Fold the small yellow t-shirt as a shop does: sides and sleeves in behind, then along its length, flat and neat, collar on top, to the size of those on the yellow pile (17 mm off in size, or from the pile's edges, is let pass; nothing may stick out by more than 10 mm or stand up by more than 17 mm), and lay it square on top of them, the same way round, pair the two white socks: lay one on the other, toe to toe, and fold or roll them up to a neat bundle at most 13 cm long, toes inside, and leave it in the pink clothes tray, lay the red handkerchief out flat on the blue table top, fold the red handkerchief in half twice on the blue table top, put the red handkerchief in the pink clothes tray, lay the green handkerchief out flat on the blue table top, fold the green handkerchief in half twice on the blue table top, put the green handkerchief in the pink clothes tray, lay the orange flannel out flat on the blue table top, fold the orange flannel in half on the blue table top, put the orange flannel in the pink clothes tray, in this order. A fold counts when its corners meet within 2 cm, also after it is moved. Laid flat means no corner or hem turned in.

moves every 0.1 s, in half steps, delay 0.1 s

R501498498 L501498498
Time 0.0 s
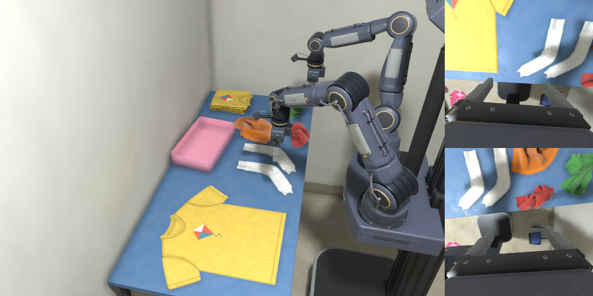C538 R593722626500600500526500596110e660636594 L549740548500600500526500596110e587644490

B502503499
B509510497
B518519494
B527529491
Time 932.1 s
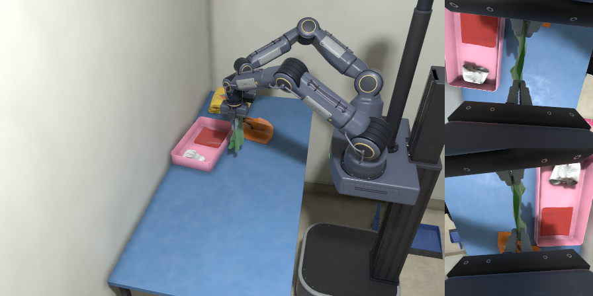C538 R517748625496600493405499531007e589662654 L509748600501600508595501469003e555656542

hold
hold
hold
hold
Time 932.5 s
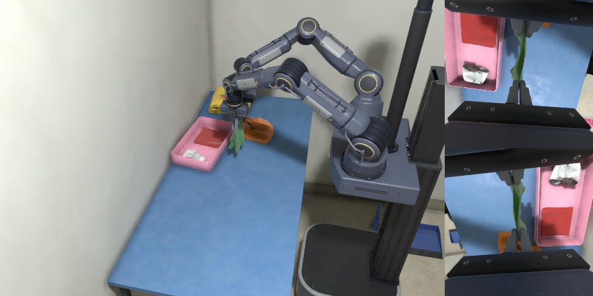C538 R517748625496600493405499531007e589662654 L509748600501600508595501469003e555656542

hold
hold
hold
R503494499501504503500 L498494499501504503500
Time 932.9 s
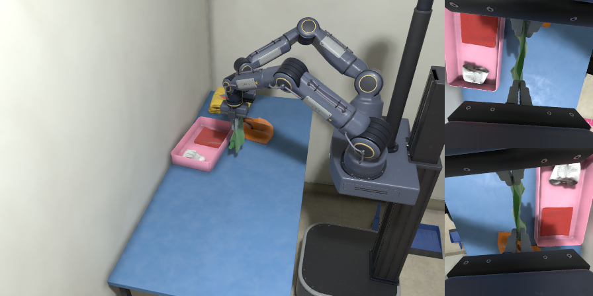C538 R517748625496600493405499531007e589662654 L509748600501600508595501469003e555656542

R503490499503506503500 L498488499501506504500
R503488499503506503500 L498486499501506504500
R503488497501506503500 L498488499501506504500
R503488499501506504500 L496488501501508503500
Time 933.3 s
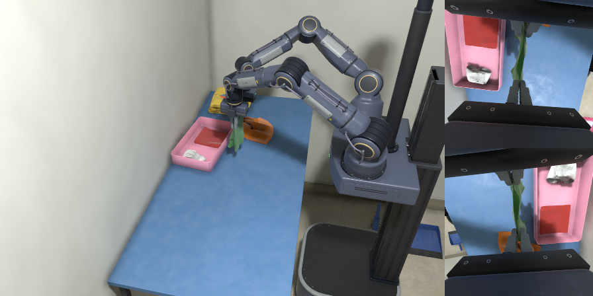C538 R517746625494600494407496535006e590660653 L508746600499600509594504465003e556655541

R503490499503504505500 L497488501501508503500
R503494499 L498492499501504503500
hold
R501498498500502500500
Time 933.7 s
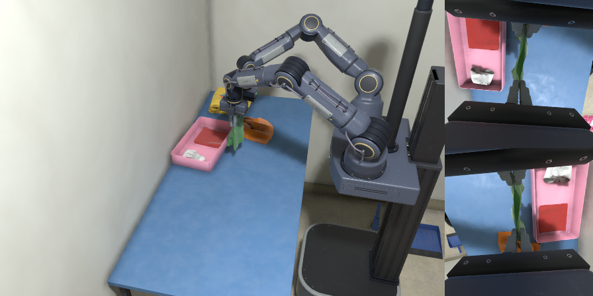C538 R517745625491600495407494537006e591658653 L507745601498600510592506462003e556655541

hold
hold
R503498499
B504499500
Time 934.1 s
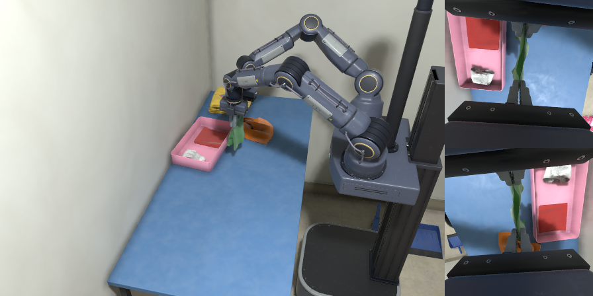C538 R517745625491600495408494538006e591658653 L507745601498600510592506462003e556655541

B513496500
B527492500
B540489500
B548487499
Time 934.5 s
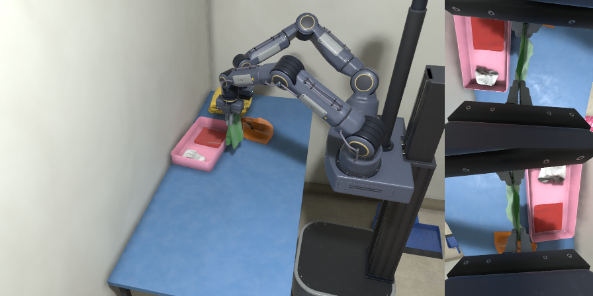C538 R508745630491600495408494538006e581658659 L498745606497600510592506462003e547655547

B554485499
B556484500
L505496497 B555485500
B548487500
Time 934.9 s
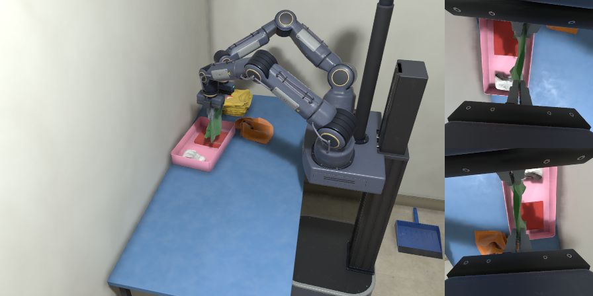C538 R485746645492600495408494538006e561658671 L475746621498600509592506462003e527655559

B540489499
B530491500
B517495500
hold
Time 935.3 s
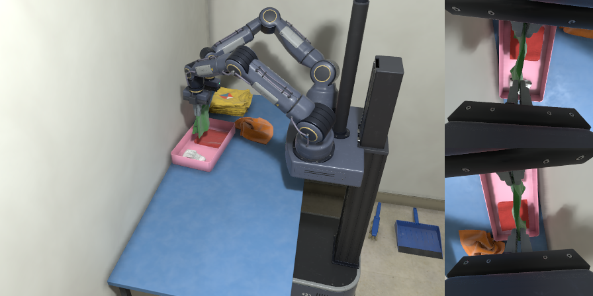C538 R476745651492600495408494538006e550658679 L466745627498600509592506462003e515654566

hold
hold
hold
hold
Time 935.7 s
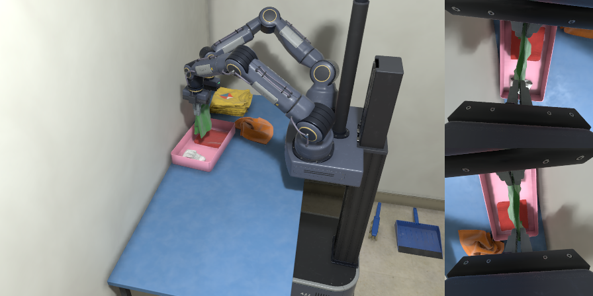C538 R476745650491600495408494538006e550658679 L466745626498600510592506462003e515654566

L501498498
hold
hold
hold
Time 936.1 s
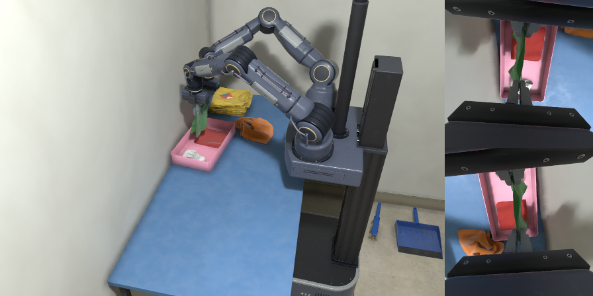C538 R476745650491600495408494538006e550658679 L466745626498600510592506462003e515654566

R503498499
hold
hold
hold
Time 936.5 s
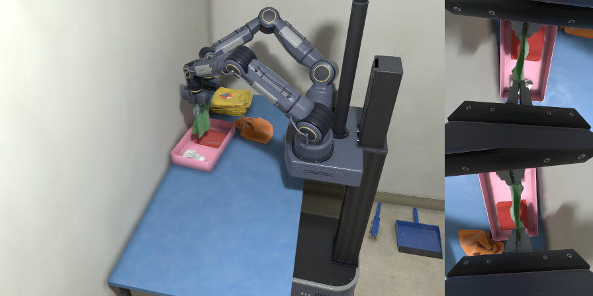C538 R476745650491600495408494538006e550658679 L466745626498600510592506462003e515654566

hold
hold
hold
L503498499
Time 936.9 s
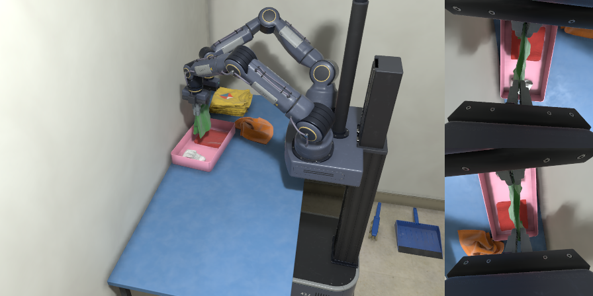C538 R476745650491600495408494538006e550658679 L466745626498600510592506462003e515654566

hold
hold
hold
hold
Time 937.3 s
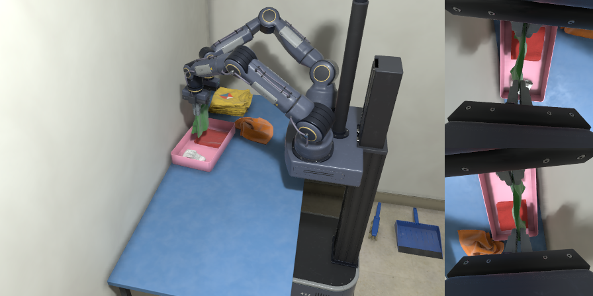C538 R476745650491600495408494538006e550658679 L466745626498600510592506462003e515654566

hold
hold
hold
hold
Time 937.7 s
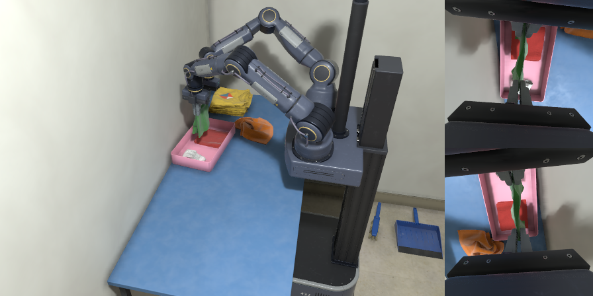C538 R476745650491600495408494538006e550658679 L466745626498600510592506462003e515654566

hold
hold
hold
hold
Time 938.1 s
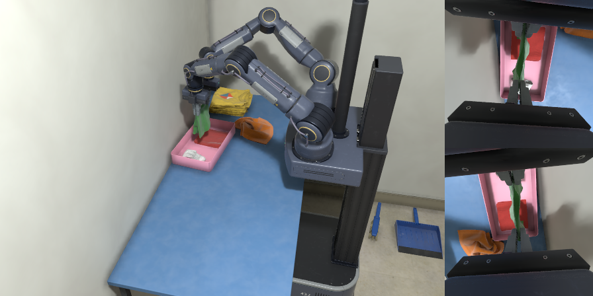C538 R476745650491600495408494538006e550658679 L466745626498600510592506462003e515654566

hold
hold
hold
R496500501 L496502501
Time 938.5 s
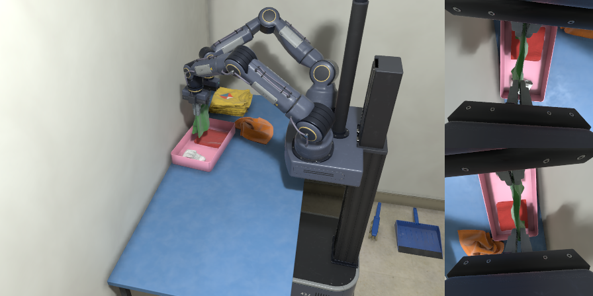C538 R476745650491600495408494538006e550658679 L466745626498600510592506462003e515654566

R491504503501500503500 L491506503501500503500
R484510505501500504500 L484510505503500505500
R478514508503500505500 L479512506503500505500
R474516508503500505500 L475516506503500505500
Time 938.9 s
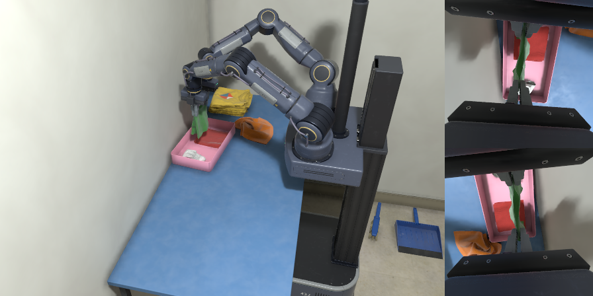C538 R473747652489599496408491538006e548660678 L463747628495599511592508462003e514657568

R475518506502498507500 L474520508502498507500
R477522507502498507500 L478522508504498508500
R480524508504500508500 L482524509504500508500
R483524507504500508500 L484526505502500507500
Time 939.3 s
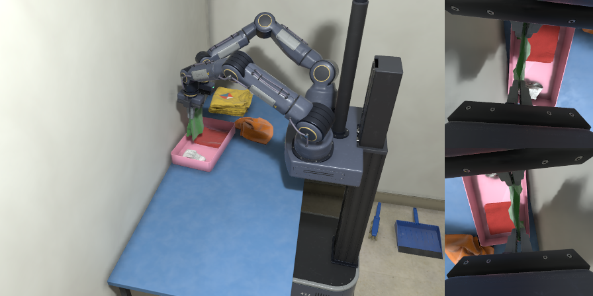C538 R467752654485599498408486537006e545664678 L458752630491599513592514463003e512661570

R485526506502500507500 L484526505502500507500
R488528504502500507500 L486528504504500508500
R491530503502500507500 L491530501504500508500
R498530499503500505500 L501532498
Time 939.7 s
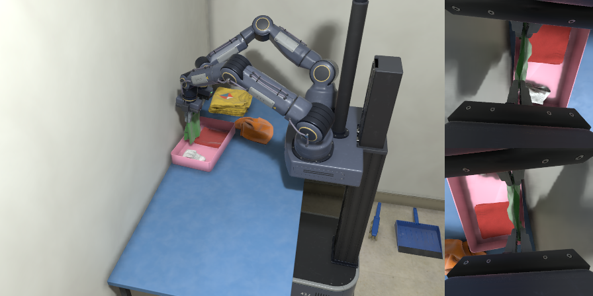C538 R464758655480598499409482537006e543667677 L454759631486598514591519463003e511665571

R508530496 L508528496501500503500
R518526491 L515526492
R524522491 L522522491
R527520490 L527520488
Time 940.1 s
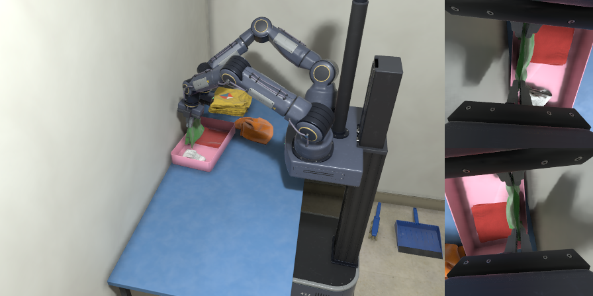C538 R467765654479598500409480537006e543667677 L457765630485598515591520463003e511665571

R527518488 L527518488
R527518488 L527518488
R527518488 L527518488
R525520489 L527520488
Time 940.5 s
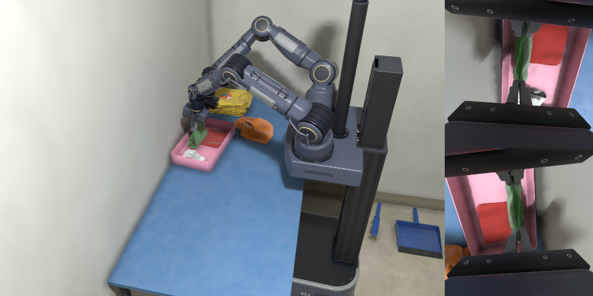C538 R472769651479598500409480537006e544666677 L462769628485598515591520463003e512663571

R525520489e499506504 L525522489
R527522490 L525522489
R525522489 L525522489
R525524489 L525524489
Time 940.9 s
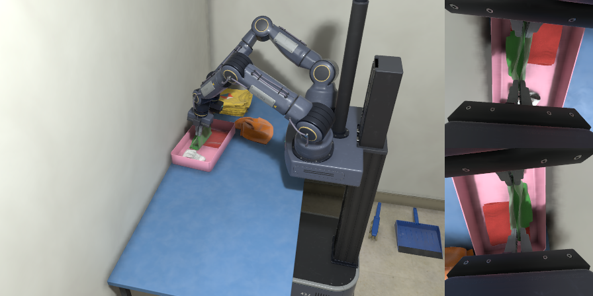C538 R477774650479598500409480537006e544666678 L467774626485598515591520463003e512663572

R523524489 L522524491
R522524491 L522524491
R522524491 L522526491
R522526491 L522526491
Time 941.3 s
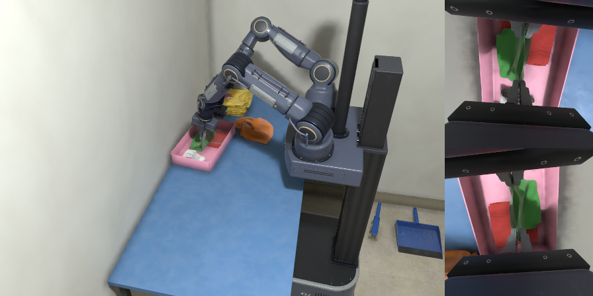C538 R482779648479598500409480537006e542667676 L472780624485598515591520463003e513664573

R522526491 L522524491
R522524491 L522524491
R520524492 L520524492
R520524492 L520524490
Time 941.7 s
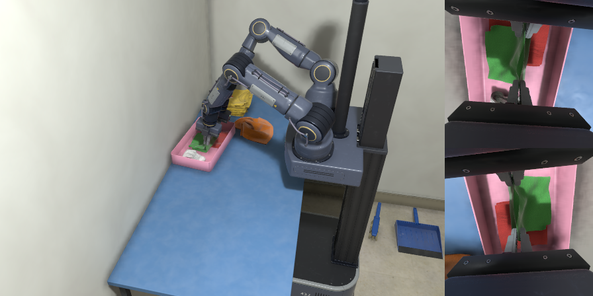C538 R486785646479598500409480537006e541668674 L476785622485598515591520463003e513665575

R520522492 L518520491
R517516493 L515516492
R510510495 L510512495
R505504497
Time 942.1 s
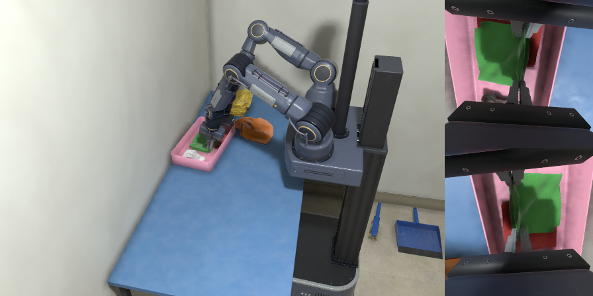C538 R489789645479598500409480537006e539669673 L479789621485598515591520463003e513666577

hold
L503498499
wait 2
R500494500 L498494499
R497488501 L496488501
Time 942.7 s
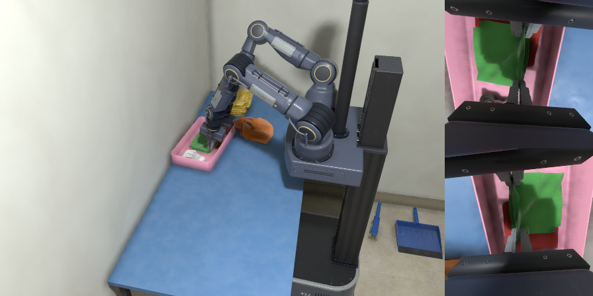C538 R489789645479598500409480537006e539669673 L479789621485598515591520463003e513666577

R493480502 L493480502
R491474503 L491474503
R488472504 L486472504
R485470506 L485470506
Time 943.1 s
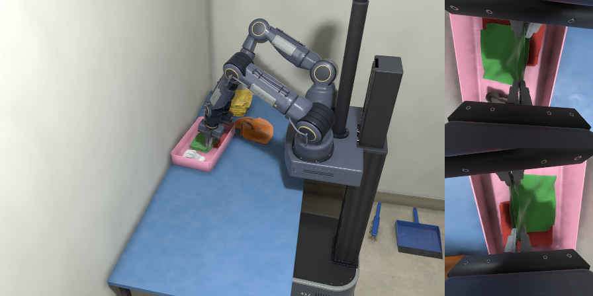C538 R486784646479598500409480537006e541667674 L477784622485598515591520463003e513664575

R483470507501500503500 L484472505499500502500
R483470507 L484472505501500503500
R484470505 L483472507501500503500
R483470507501500503500 L483474507
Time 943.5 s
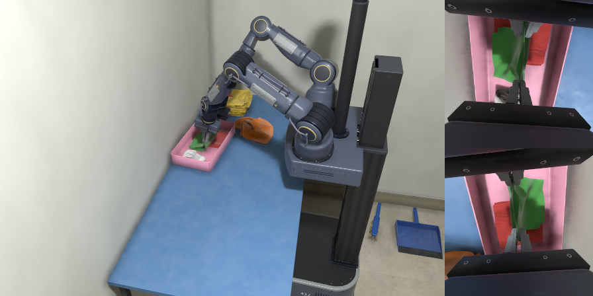C538 R483778647478598500409479537006e543665675 L473779623484597515591521463003e513662573

R481470506 L483474507501500503500
R481472506 L481474506
R483474507 L481474506
R480472508501500503500e505504510 L480476508501500503500
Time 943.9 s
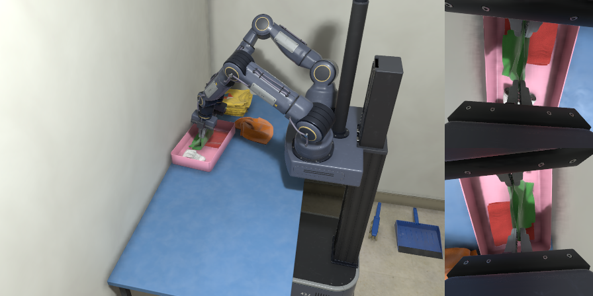C538 R478772649477597501410478537006e544664676 L469773625483597516590522464003e513661572

R480472508e504502508 L480476508
R478472508501500503500 L480476508
R478472508501500503500 L479476506501500503500
R478472508 L479476506
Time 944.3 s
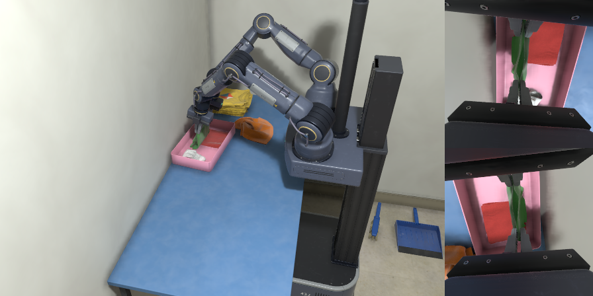C538 R473767651475597502410476536006e545663677 L464769627481597516590524464003e513661571

R480472508501500503500 L478474508
R478472508 L478474508499500502500
R478476508501500503500 L477480507501500503500
R476482509 L476484509501500503500
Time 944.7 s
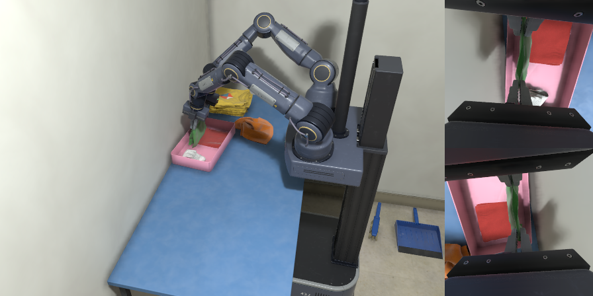C538 R469762653474597502410475536006e545663677 L459764629480597517590525464003e512661571

R476488509 L476490509
R478492509 L476492509
R483496507 L481496506
R486498504499500502500 L486498504
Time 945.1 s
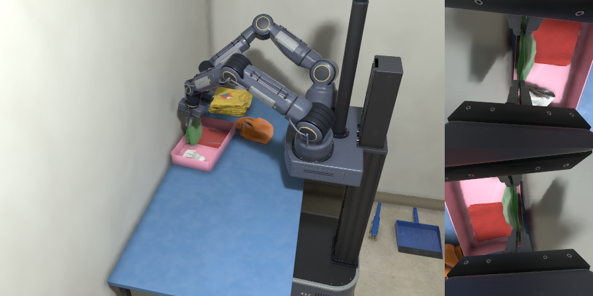C538 R464760655474597502410475536006e544665677 L454762631480596517590525464003e511665571

R493498502
hold
hold
hold
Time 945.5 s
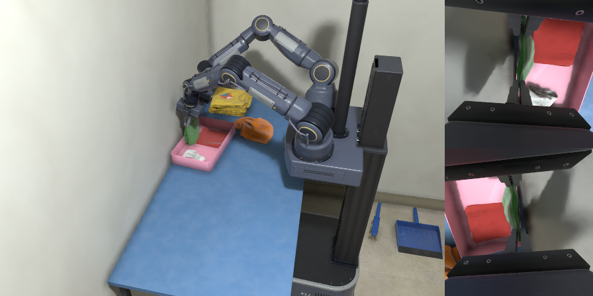C538 R463760655473596502410474536006e544666677 L453762631480596517590525464003e511665572

hold
L501498498
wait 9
R501502498 L501502498
R501508498 L501506498
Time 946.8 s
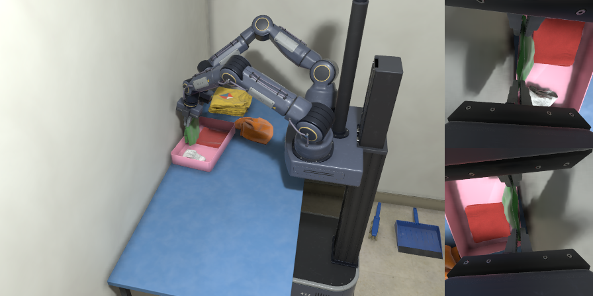C538 R463760655473596502410474536006e543666677 L453762631480596517590525464003e511666572

R503514499 L503512497
R505518497 L505516497
R509524497501500498500 L508522496
R512524496 L511522493
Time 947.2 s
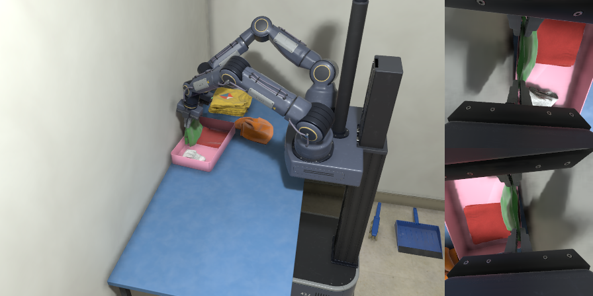C538 R463764655473596502410474536006e542667677 L453765631480596517590525464003e510667572

R515520492499500497500 L515518492499500497500
R520514492 L520514490
R522512491 L523512489
R525510489501500498500 L525512489
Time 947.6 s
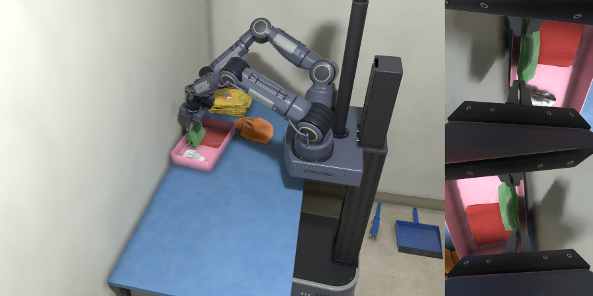C538 R466768654475597501410476537006e542668677 L456770630481597516590524464003e510667572

R527510490 L525510489499500497500
R527510490 L527510490
R525510489498500499500e504504508 L525510489
R524512491 L523512489
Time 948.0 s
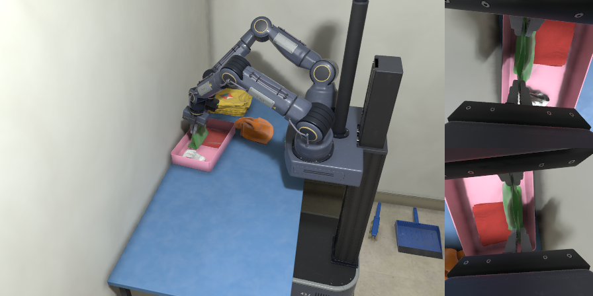C538 R471771652476597501410477536006e543667677 L461772628482597516590523464003e511665572

R522514491499500497500 L522514491
R522514491 L522514491499500497500
R522516491 L522516491
R522516491 L522516491
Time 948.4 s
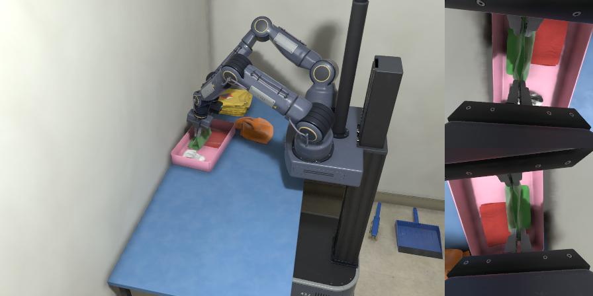C538 R475774650477597500410478537006e543667677 L466775626483597515591522464003e512664572

R520516490501500498500 L522516491
R520516492499500497500 L520516492499500497500
R520518492499500497500 L520518492
R520518492 L518518489
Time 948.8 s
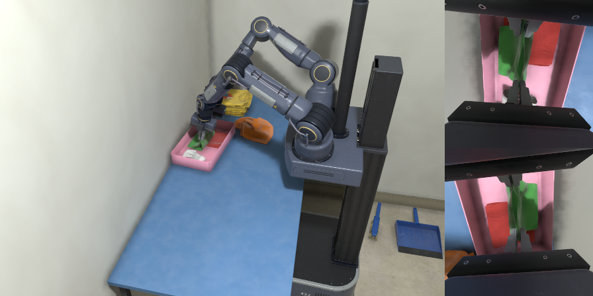C538 R480778649478598500409479537006e543667677 L470779625484598515591520464003e512665573

R520518490 L518518489
R520518490 L520518492
R519518494 L520518492
R519518494 L520518492
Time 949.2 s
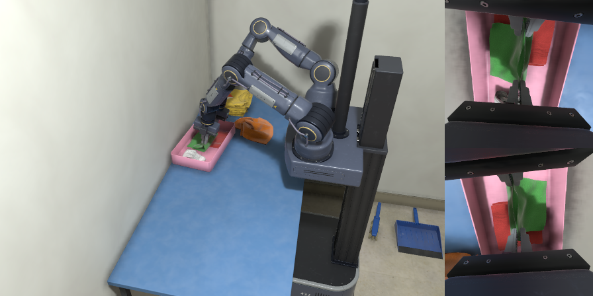C538 R483782647478598500409480537006e542667675 L474784623484598515591520464003e512665575

R520518492 L518518491
R520518492 L518516491
R518516491 L518516491
R517514493 L517514493
